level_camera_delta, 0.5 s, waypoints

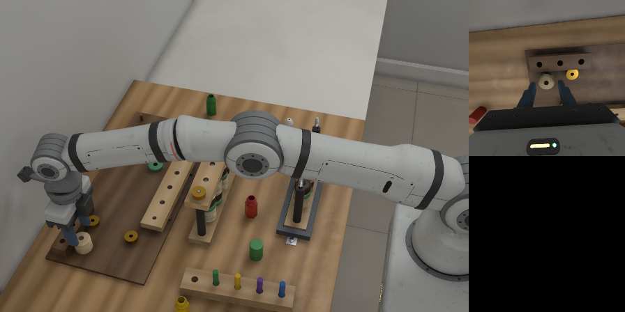R -336 1013 753, 1 100 -1, 27 0 96, 45. Base. Camera 1082, -1 72 69, 100 1 0

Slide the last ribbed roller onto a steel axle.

R501525499
